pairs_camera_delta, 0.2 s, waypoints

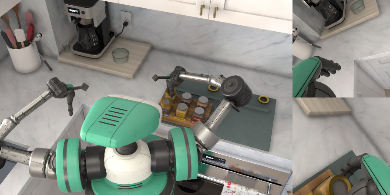R 126 -33 1689, 3 72 69, -7 -69 72, 48, tips 14 16 124, 23 78 125, 6 80 125, -11 43 56, -22 42 51. L -332 27 1457, 2 71 70, 11 70 -71, 96, tips 15 12 123, 21 -106 124, 4 -106 125, -13 -107 122, -28 -104 102. Base. Camera 1258, -2 -71 -70

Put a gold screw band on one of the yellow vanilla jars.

R: position x=+1 y=+3 z=+2 rotation rx=+0.0 ry=+18.7 rz=+17.0 grip=-15 thumb thumb_x=+3 thumb_y=+9 thumb_z=-1 index index_x=+0 index_y=-5 index_z=+0 middle middle_x=+0 middle_y=-5 middle_z=-1 ring ring_x=+0 ring_y=+0 ring_z=+0 little little_x=+0 little_y=+0 little_z=+0 | L: position x=+0 y=+0 z=+0 | base forward=+0 left=+0 turn_left=+0.0
